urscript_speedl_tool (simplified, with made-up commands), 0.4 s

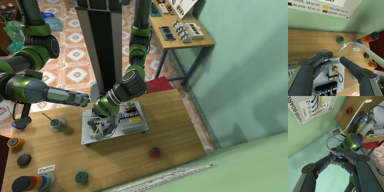R -126 352 181, 85 51 12, -52 76 39, 0, tips 0 -7 145, 12 8 146, -12 0 144. L -99 549 153, -22 82 -52, -95 -30 -7, 16, tips 0 17 146, 12 -16 146, -12 -16 146. Base. Camera 801, 12 86 51, 99 -13 0

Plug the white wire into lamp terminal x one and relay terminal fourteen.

right: speedl(in_tool([0.001, 0.000, 0.000, 0.00, 0.00, 0.00]), a=5)
right: rq_move(255)
right: set_thumb([0.000, 0.000, 0.000])
right: set_index([0.000, 0.000, 0.000])
right: set_middle([0.000, 0.000, 0.000])
left: speedl(in_tool([0.018, -0.009, 0.007, -0.37, -0.21, 0.39]), a=5)
left: rq_move(224)
left: set_thumb([0.000, 0.000, 0.000])
left: set_index([0.000, 0.000, 0.000])
left: set_middle([0.000, 0.000, 0.000])
set_base([0.000, 0.000, 0.000])
